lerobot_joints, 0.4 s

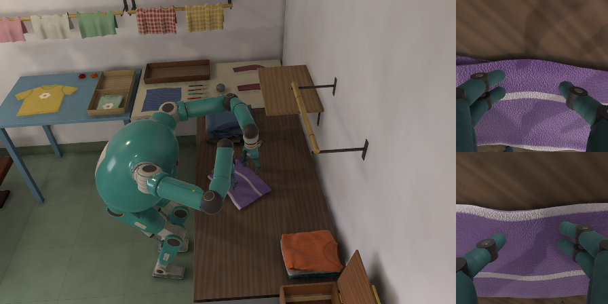R joints 117 59 -65 121 98 -96 -43, 423 -86 832, 0 0 -100, -67 74 0, 64, tips 0 -41 145, 12 40 146, -12 40 147. L joints 123 44 -71 89 -84 95 26, 530 18 835, 0 -1 -100, 67 -74 1, 65, tips 0 41 146, 12 -40 147, -12 -40 147. Torso joints 302. Base. Camera 580 -1342 2170, -9 74 -67, 100 7 -5
{"right_j1.pos": 116.9, "right_j2.pos": 58.8, "right_j3.pos": -65.2, "right_j4.pos": 121.0, "right_j5.pos": 98.4, "right_j6.pos": -95.8, "right_j7.pos": -43.0, "right_grip.pos": 51, "right_thumb_x.pos": 0.0, "right_thumb_y.pos": -41.1, "right_thumb_z.pos": 145.3, "right_index_x.pos": 11.5, "right_index_y.pos": 40.1, "right_index_z.pos": 146.4, "right_middle_x.pos": -11.5, "right_middle_y.pos": 40.0, "right_middle_z.pos": 146.5, "left_j1.pos": 123.0, "left_j2.pos": 43.5, "left_j3.pos": -71.4, "left_j4.pos": 89.4, "left_j5.pos": -84.2, "left_j6.pos": 94.9, "left_j7.pos": 25.7, "left_grip.pos": 51, "left_thumb_x.pos": 0.0, "left_thumb_y.pos": 41.5, "left_thumb_z.pos": 145.5, "left_index_x.pos": 11.5, "left_index_y.pos": -40.0, "left_index_z.pos": 146.6, "left_middle_x.pos": -11.5, "left_middle_y.pos": -40.3, "left_middle_z.pos": 146.6, "t1.pos": 302.4, "forward.pos": 0.0, "left.pos": 0.0, "turn_left.pos": 0.0}

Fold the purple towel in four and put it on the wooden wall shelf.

{"right_j1.pos": 116.2, "right_j2.pos": 59.0, "right_j3.pos": -65.3, "right_j4.pos": 120.7, "right_j5.pos": 98.2, "right_j6.pos": -95.4, "right_j7.pos": -43.7, "right_grip.pos": 51, "right_thumb_x.pos": 0.0, "right_thumb_y.pos": -40.6, "right_thumb_z.pos": 145.3, "right_index_x.pos": 11.5, "right_index_y.pos": 40.5, "right_index_z.pos": 146.5, "right_middle_x.pos": -11.5, "right_middle_y.pos": 40.4, "right_middle_z.pos": 146.5, "left_j1.pos": 122.8, "left_j2.pos": 42.9, "left_j3.pos": -71.6, "left_j4.pos": 88.7, "left_j5.pos": -84.3, "left_j6.pos": 94.9, "left_j7.pos": 25.5, "left_grip.pos": 52, "left_thumb_x.pos": 0.0, "left_thumb_y.pos": 41.7, "left_thumb_z.pos": 145.6, "left_index_x.pos": 11.5, "left_index_y.pos": -40.4, "left_index_z.pos": 146.6, "left_middle_x.pos": -11.5, "left_middle_y.pos": -40.4, "left_middle_z.pos": 146.6, "t1.pos": 302.4, "forward.pos": 0.0, "left.pos": -0.1, "turn_left.pos": 0.0}
